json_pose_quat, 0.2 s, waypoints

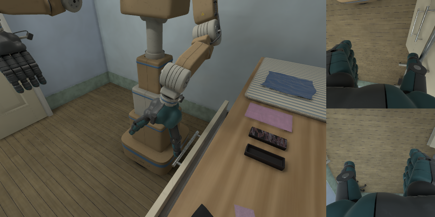R 663 -242 207, 0 0 -100, 0 100 0, 156, tips 0 -96 181, 43 93 184, 14 93 184, -14 93 184, -43 93 184. L 505 358 51, 10 -18 -98, 6 98 -18, 156, tips 0 99 179, 43 -93 184, 14 -93 184, -14 -93 184, -43 -93 184. Camera 866 607 522, -68 -42 -60, -54 84 2
{"right": {"position": [0.663, -0.242, 0.207], "rotation": [0.001, 0.000, -1.000, 0.001], "gripper": 0.156, "thumb": [0.000, -0.096, 0.181], "index": [0.043, 0.093, 0.184], "middle": [0.014, 0.093, 0.184], "ring": [-0.014, 0.093, 0.184], "little": [-0.043, 0.093, 0.184]}, "left": {"position": [0.505, 0.358, 0.051], "rotation": [0.053, 0.025, 0.994, -0.091], "gripper": 0.156, "thumb": [0.000, 0.099, 0.179], "index": [0.043, -0.093, 0.184], "middle": [0.014, -0.093, 0.184], "ring": [-0.014, -0.093, 0.184], "little": [-0.043, -0.093, 0.184]}}

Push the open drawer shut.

{"right": {"position": [0.663, -0.241, 0.207]}, "left": {"position": [0.507, 0.403, 0.046], "rotation": [0.065, 0.019, 0.996, -0.053], "thumb": [0.000, 0.102, 0.177]}}
